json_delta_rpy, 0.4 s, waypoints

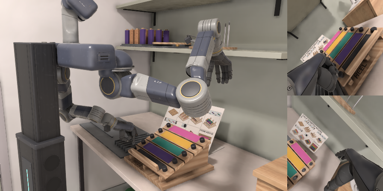R 430 -427 453, 0 0 -100, 100 0 0, 96, tips 15 -12 123, 21 106 124, 4 106 125, -13 107 122, -28 104 102. L 323 -61 112, 34 -9 -94, -76 56 -33, 0, tips 23 -45 81, 17 -50 125, 6 -43 75, -10 -40 66, -22 -39 61. Base. Camera -504 -848 604, 74 64 -21, 66 -75 2

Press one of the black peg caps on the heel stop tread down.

{"right": {"position": {"x": -0.1, "y": 0.0, "z": 0.0}}, "left": {"position": {"x": -3.8, "y": 3.5, "z": -1.2}, "rotation": {"roll": -10.8, "pitch": -1.5, "yaw": 13.0}, "thumb": {"thumb_x": -1.7, "thumb_y": 1.6, "thumb_z": -0.8}, "index": {"index_x": -0.1, "index_y": 1.8, "index_z": -0.4}, "middle": {"middle_x": -0.1, "middle_y": 0.1, "middle_z": -0.3}, "ring": {"ring_x": 0.1, "ring_y": 0.0, "ring_z": -0.2}, "little": {"little_x": -0.2, "little_y": 0.0, "little_z": -1.8}}, "base": {"forward": 0.2, "left": -0.1, "turn_left": 0.0}}
